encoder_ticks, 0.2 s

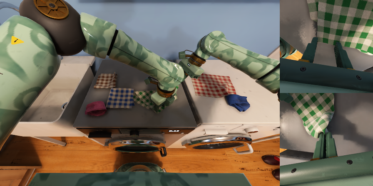R joints 88 46 -75 87 134 -105 -35, 536 -209 932, -11 36 -93, 95 31 1, 3. L joints 120 -12 -121 88 134 -68 143, 406 -101 885, -2 -1 -100, 61 -79 0, 39. Torso joints 269. Base. Head 0 52. Camera 171 0 1297, 62 0 -78, 0 -100 0
3046,2567,1197,3036,3577,854,1649,3,3417,1908,677,3047,3575,1276,3677,39,269,0,0,2048,2049,2636

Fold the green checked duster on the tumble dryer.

3046,2567,1197,3036,3577,853,1648,3,3392,1895,664,3025,3558,1285,3671,39,269,0,0,2048,2051,2636
